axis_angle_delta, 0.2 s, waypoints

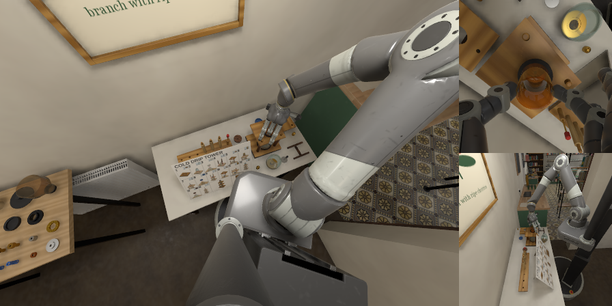R 492 74 252, 0 0 -100, -98 17 0, 47, tips 0 -37 176, 30 96 176, 0 33 178, -30 95 176. Base. Head 17 69. Camera -6 173 997, 35 10 -93, 29 -96 0

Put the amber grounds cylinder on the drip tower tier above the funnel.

position: 0.0 0.0 -0.4; gripper: 3.3; thumb: 0.0 1.3 -0.3; index: 0.0 0.0 0.0; middle: 0.0 -2.1 -0.6; ring: 0.0 0.0 0.0
base: 0.0 0.0 0.0
head: -0.1 0.0
